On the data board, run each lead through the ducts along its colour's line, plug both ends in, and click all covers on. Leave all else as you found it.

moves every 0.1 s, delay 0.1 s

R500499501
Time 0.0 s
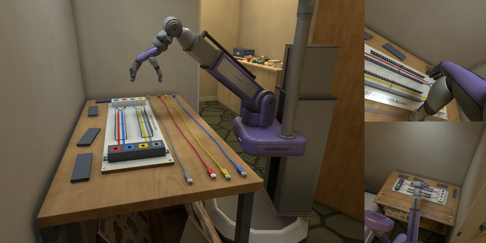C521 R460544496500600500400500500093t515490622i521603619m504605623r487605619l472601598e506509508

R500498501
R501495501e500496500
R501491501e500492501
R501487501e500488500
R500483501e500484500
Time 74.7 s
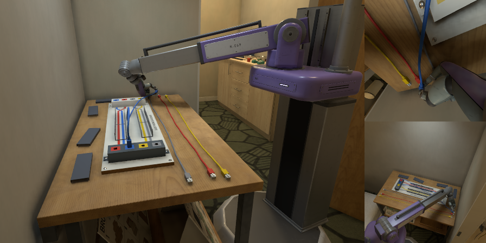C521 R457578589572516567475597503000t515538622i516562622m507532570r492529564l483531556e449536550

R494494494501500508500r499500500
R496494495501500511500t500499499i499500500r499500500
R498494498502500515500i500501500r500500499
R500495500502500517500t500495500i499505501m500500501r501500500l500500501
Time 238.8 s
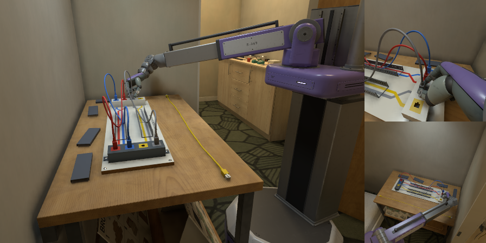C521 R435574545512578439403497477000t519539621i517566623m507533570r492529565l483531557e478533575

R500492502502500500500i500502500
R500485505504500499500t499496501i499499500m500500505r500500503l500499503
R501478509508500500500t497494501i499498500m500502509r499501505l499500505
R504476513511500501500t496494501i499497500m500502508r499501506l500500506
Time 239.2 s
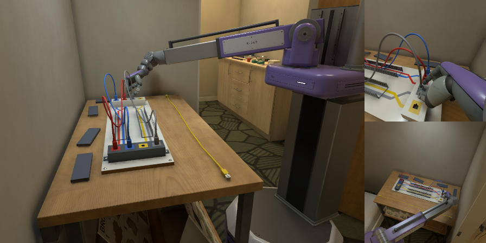C521 R435570547512580442403498477000t520536621i517569623m507533573r493529566l483531558e478529575

R511478516515500502500i499497500m500501504l500501509
R516482518517500503500m500502508r500501503l500500505
R519485518518500504500t499499500r500501503
R520485518519499504500m500502507r500501503l500501502
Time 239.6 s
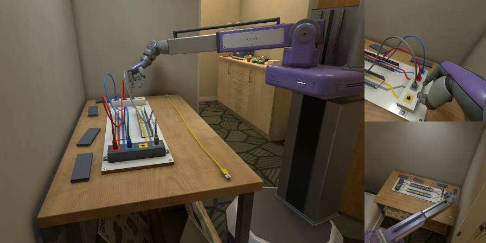C521 R439562554509591460403500477004t516531622i516565623m507535582r492530573l482531565e483517574

R520486518519499504500l500501502
R520487518519499505500r499501503l500501502
R520491517519500505500l500501502
R520494515519500504500r500500502l500501502
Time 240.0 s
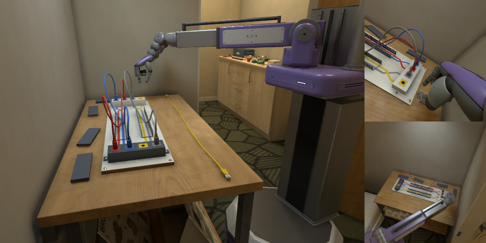C521 R447557563503599486403499476005t516531622i515565623m507536586r491532576l482532567e493508571

R520498514519500504500l500501502
R520501513519501504500
R520505512519501504500l500500502
R520507511519501504500
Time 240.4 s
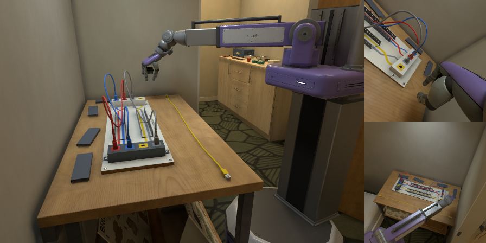C521 R455557570497599513403500477005t516531622i515565623m507536587r492531578l482533569e504506564

R521509511519501504500
R521509510519501504500
R520510510519501503500
R520510510519502503500
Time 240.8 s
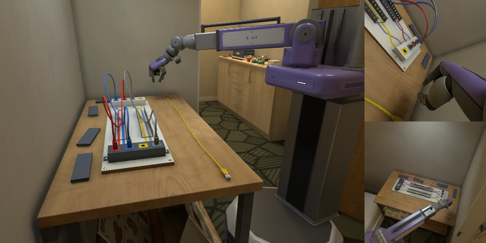C521 R463561575491592539402500478005t516531622i515565623m507536587r492531578l482533570e516510557

R520510511519502504500
R520510511519501504500
R520513512519501504500
R518517513518501504500
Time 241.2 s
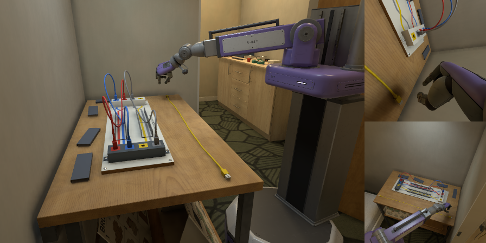C521 R471565581488577562402500480005t516531622i515565623m507536587r492531578l482533570e525518550

R512523513513501503500
R506528513507500501500
R501524510503500500500
R500514506
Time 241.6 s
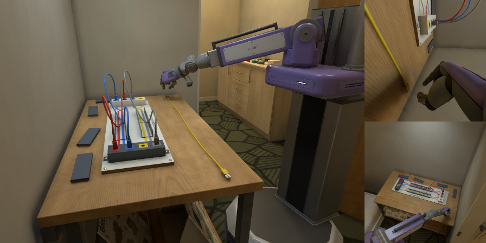C521 R475574587486566574402500481005t516531622i515565623m507536587r492531578l482533570e531530549

R500505502
R501502501
hold
hold
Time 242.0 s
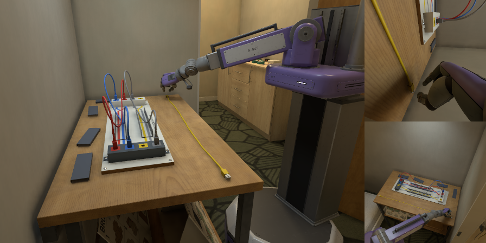C521 R475577588486566574402500481005t516531622i515565623m507536587r492531578l482533570e531533550

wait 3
R500505500
R500511500
R500515501
R500514501
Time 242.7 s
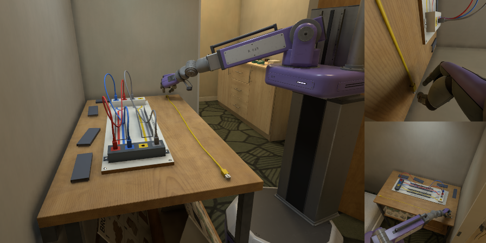C521 R475579588486566574402500481005t516531622i515565623m507536587r492531578l482533570e531535550

R500512500
R501509499
R501505500
hold
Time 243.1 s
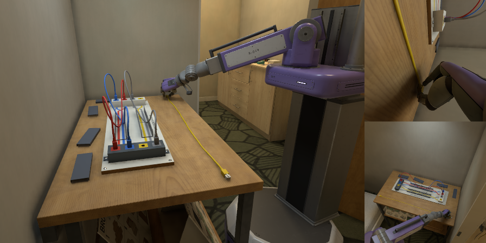C521 R475584588486566574402500481005t516531622i515565623m507536587r492531578l482533570e530540550

R500500500
hold
Rt499501501i500498500
Rt499504500i500495499
hold
Rt500505500
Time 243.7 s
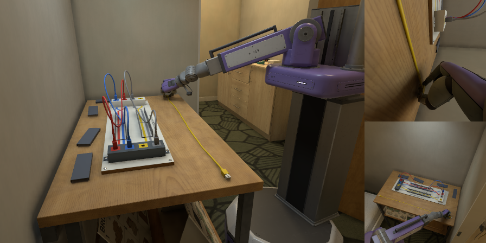C521 R475585588486566574402500481004t515531622i516564622m507536587r492531578l482533570e530540550

Rt500504500i500502500
Rt500502499i499504500
Rt501506497i500497499m500499498r500499498l501499499
Rt502511495i502490498m500498496r500499496l501499496
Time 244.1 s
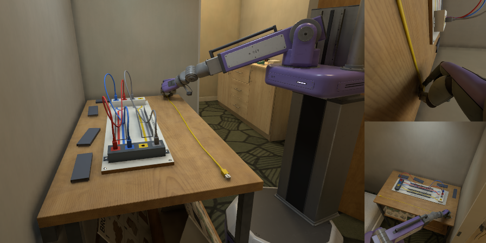C521 R475585588486566574402500481000t515535622i516563622m507536587r492531578l482533570e530540550

Rt502512495i502488498l502499496
Rm500498496r500499496l502500496
Rm500498496r500499496l502500496
Rt501514496i502486496m500498496r500499496l501499496
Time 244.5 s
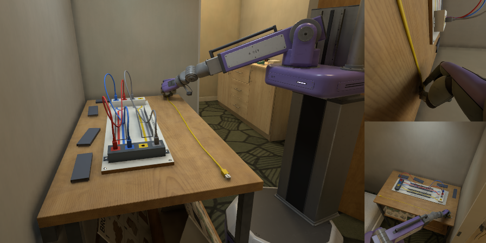C521 R475585588486566574402500481000t515538620i516562622m507534583r492530574l483531566e530540550

Rm500499496r500499496l501499496
R500499500501500500500m500499496r500499496l500499496
R500498500501500498500m500499496r500499496
R500496500501500494500t502514494m500499496r500499496l500500497
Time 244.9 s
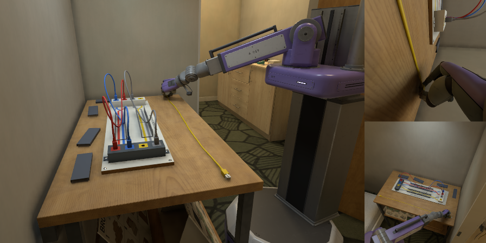C521 R475585588486566574402500481000t515538622i516562622m507533578r492529570l484530561e530540550

R500494501502500490500m500499496r500499496
R500492501503500487500
R500492500503500484500m500500497r500500497l500501499
R499492500503500482500
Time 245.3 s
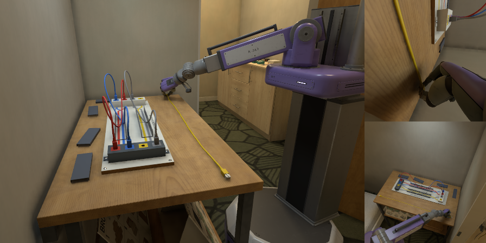C521 R475583589494565576403513481000t515538621i516562622m507532574r492528566l483530558e527536550

R499495500503500482500
R499496500503501482500m500500497r500501498l501500500
R499497500504501482500
R499498500504500482500
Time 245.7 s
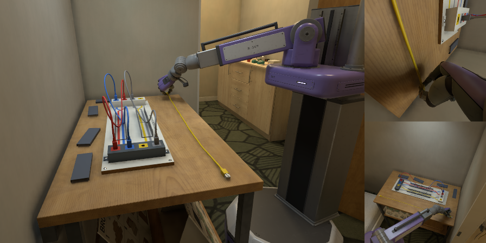C521 R475581589510561579409538483000t515538621i516562622m507532572r492528565l483531556e517531549

R499499501503500482500
R499498500503500482500
R499498500503500482500
R500499500503500482500
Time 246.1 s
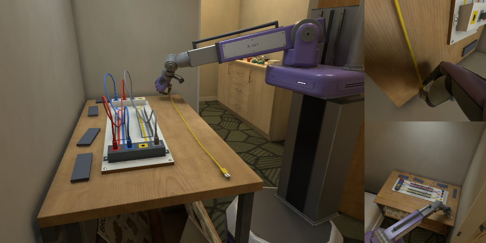C521 R475580589525552582422561485000t515538621i516562622m507532570r492529564l483531556e506529548

R500499501504501482500
R499499500504501482500
R499499500503500482500
R500499501503500482500
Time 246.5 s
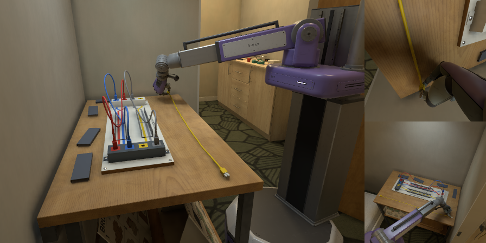C521 R476579589537540584440579489000t515538621i516562622m507532570r492529564l483531556e495530546

R500499501504500482500
R500499500503501483500
R500499500503501485500
R501500500502500487500
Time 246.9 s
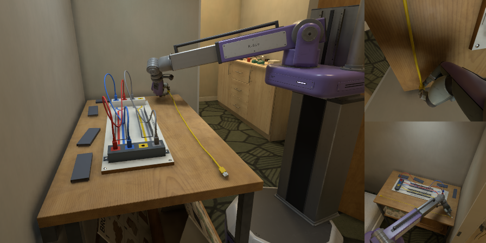C521 R476578590545525586462592493000t515538621i516562622m507532570r492529564l483531556e484533545

R501500500502500491500
R500499500501500495500
hold
hold
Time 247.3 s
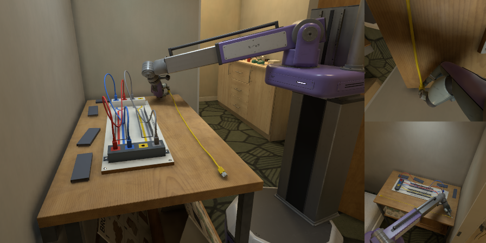C521 R476578590548516586476597495000t515538621i516562622m507532570r492529564l483531556e479536545

Rt503513495
hold
hold
R499498498500500502500t501508497i501492498
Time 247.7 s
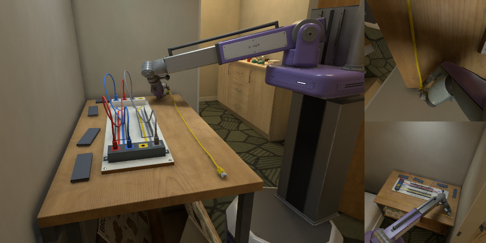C521 R476578590548516586476597495000t516538621i516562622m507532570r492529564l483531556e479536545

R498496495499500504500t499501500i500499500r500500499
R497495492499500506500t499500500i500501500r500499500
R496495491499500508500t499499500r499500500
R497495494498500512500i500501500r500501500
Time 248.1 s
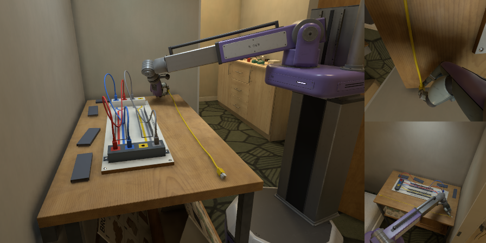C521 R475577588548519586471596495000t515537622i516564622m507532570r493529564l483531556e480534543

R498495498497500515500t500499500r500501500
R500495501496500517500t500497500i500503500
R500495502496500518500r500500499
R500495503497500519500
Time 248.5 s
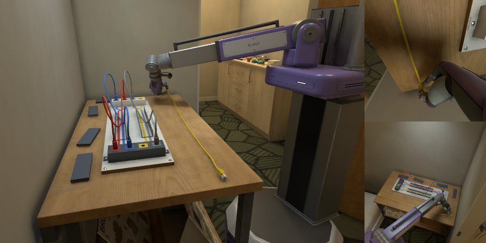C521 R473576586543531585453588491000t515536622i516565623m507532570r493529565l483531556e486529543

R501496503497500520500
R501497502496499519500t500497500i500501500m500500504r499500503l500499503
R501497503496499519500t500494500i499502500m500501506l499500509
R502497503497500519500m500503512r499501510l499500507
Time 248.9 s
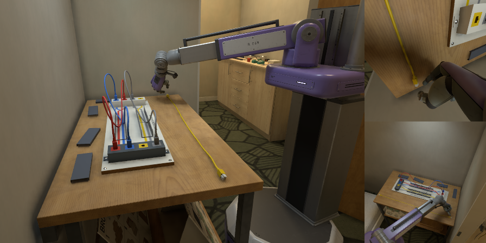C521 R473575587532546583431571487001t515533622i516567622m507532570r493529565l483531557e497525545

R503498503497500519500m500503508l500500507
R503499502496500519500t500498500i499499500m500501505r500502506l500502507
R503499502496500519500m500501503r500502504l500502507
R504500501497499519500i500499500m499501503l500502504
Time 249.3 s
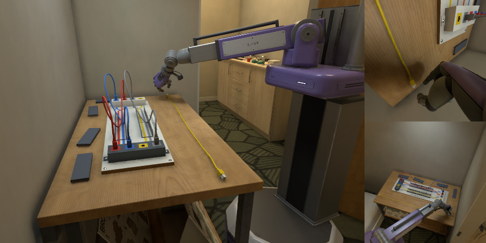C521 R473575588518557580414549484009t515528622i515569623m507534581r492530575l482531566e509525548

R504501501497499520500l500501502
R505502501497500519500m500501503r500500501l500500501
R505502501496500519500m500501503
R505502500497500517500l500500501
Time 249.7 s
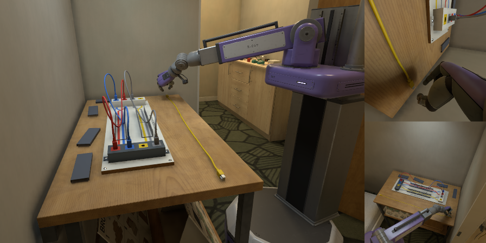C521 R474575589501564577404523482009t515528622i515568623m506535584r492532578l482532569e521528549

R504502500497500514500m500501502
R503501500498499510500
R502501501499499506500
R501500501500500503500
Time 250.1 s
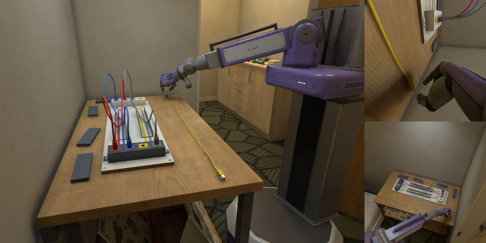C521 R475576589487566574402502481010t515528622i515568623m506536586r492532578l482532570e530532550

hold
hold
hold
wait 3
R501504499500498500500
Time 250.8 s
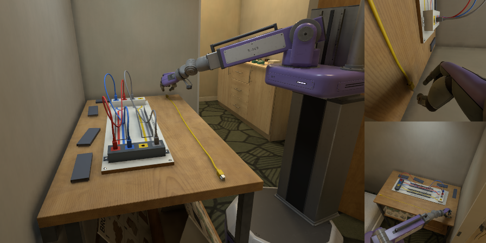C521 R475577589486566574402500481010t515528622i515568623m507537587r492532578l482532570e531533551

R502510498500495500500
R502514498500494500500
R501515498500495500500
R501514499500497500500
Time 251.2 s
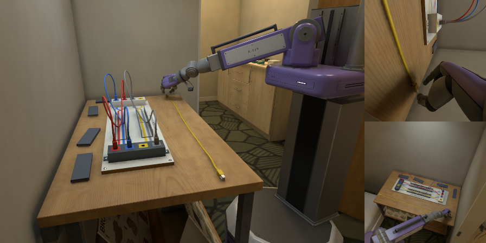C521 R475580588482565573403500476010t515528622i515568623m507537587r492532578l482532570e532536552

R500511499
R500506499
hold
hold
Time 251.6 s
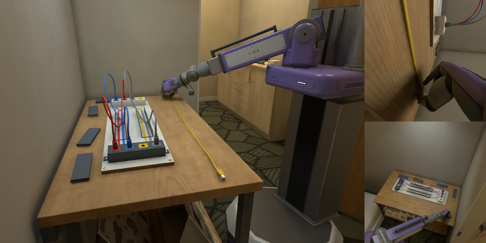C521 R475585588480565573404500473010t515528622i515568623m507537587r492532578l482532570e532540552

hold
Rt500503500i500501500
Rt500505500i500499500
hold
Rt500504500i500499500
Rt500504500i500499500
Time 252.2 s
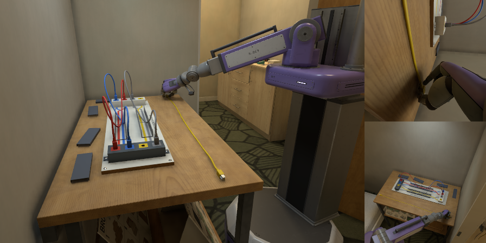C521 R475585588480565573404500474006t515531622i515568623m507537587r492532578l482532570e533540552

Rt500504500i500499500
Rt500504500
Rt500503500i500499500
Rt500503500i500499500
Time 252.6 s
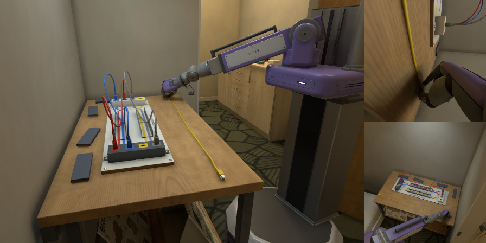C521 R475585588480565573404500474001t515536622i515567623m507537587r492532578l482532570e533540552

Rt500503500i500499500
Rt500504500i500499500
Rt500504500i500498500
Rt500504500
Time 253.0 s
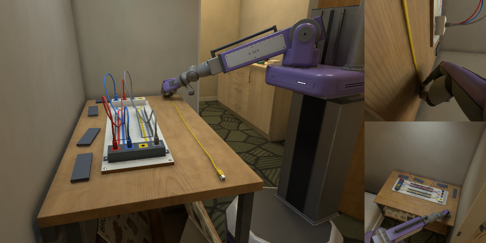C521 R475585588480565573404500474000t515539622i515566623m506537587r492532578l482532570e533540552

Rt500500499i500501500
Rt501507497i501494499m500499499r500499498l501500500
Rt502514493i502487497m500498496r500499496l501499497
Rt502519491i503481495l502499496
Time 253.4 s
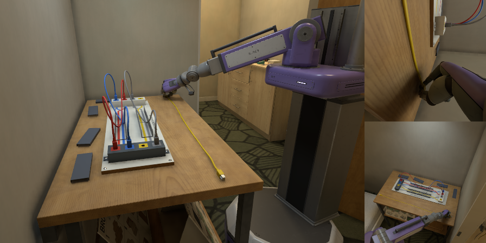C521 R475585588480565573404500474000t515539622i515565623m506537587r492531578l482532570e533540552

Rm500498496r500499496
Rm500498496r500499496l502499496
Rm500498496r500499496l501499496
Rm500498496r500499496
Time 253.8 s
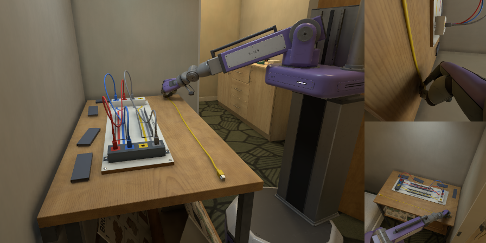C521 R475585588480565573404500474000t515541621i516564622m506535583r492530574l483531565e533540552

Rm500498496r500499496l501499496
Rm500499496r500499496l501500497
R500495498m500499496r500499496
R499489495499500499500m501499496r500499496l500501498
R497478490498500499500m501499496r500499496
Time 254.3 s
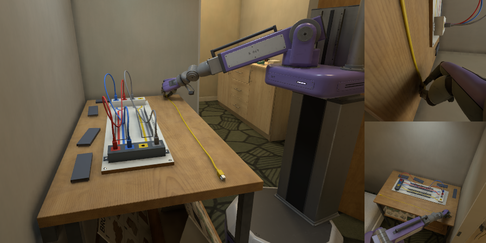C521 R475584587480566573404500474000t516541621i516564622m506534579r492529569l484530560e533540552

R495466484497500499500m500499496r500500496l500501498
R494457479497500499500m500499496
R494452478497500499500m500499496
R493450477496501499500m500499496r499501497
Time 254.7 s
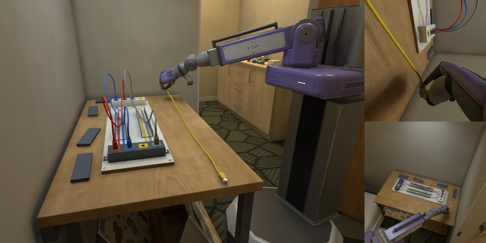C521 R473569580481569570404500474000t515541621i516564622m507533575r492528565l483531557e531528548

R491450478496501499500m500499496
R491451477496501499500
R492450477496500500500
R492451476495500499500
